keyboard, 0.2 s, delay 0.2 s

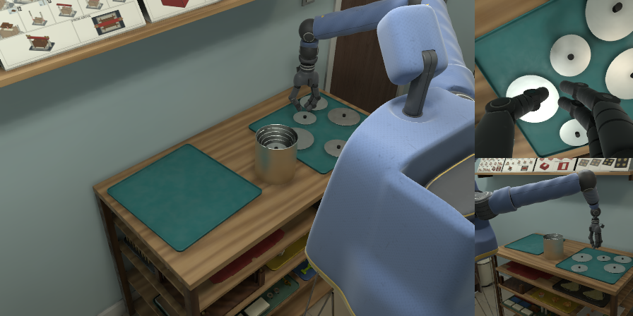R 280 1123 1756, 0 100 -2, 96 1 26, 16, tips 0 -20 177, 15 18 178, -15 18 178. Base. Camera 2081, 0 63 78, 100 1 0

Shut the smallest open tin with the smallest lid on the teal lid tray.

> d9 f24 w18
